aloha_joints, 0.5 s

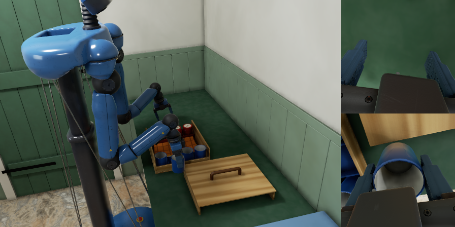R joints -14 -13 131 -2 -112 10, 348 -157 123, 10 -1 -99, 5 -100 1, 66. L joints 47 -7 115 8 -99 -130, 339 445 75, 21 2 -98, -97 -8 -21, 90. Torso joints 729. Base. Camera 231 -1323 955, 7 90 -44, 99 -12 -8
[0.814, -0.115, 2.006, 0.139, -1.725, -2.265, 0.95, -0.239, -0.229, 2.281, -0.032, -1.954, 0.177, 0.70, 0.729, 0.000, 0.000, 0.000]

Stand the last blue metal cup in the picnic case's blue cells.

[0.815, -0.115, 2.006, 0.139, -1.725, -2.266, 0.95, -0.431, -0.178, 2.227, -0.045, -1.955, 0.331, 0.66, 0.729, 0.000, 0.000, 0.000]
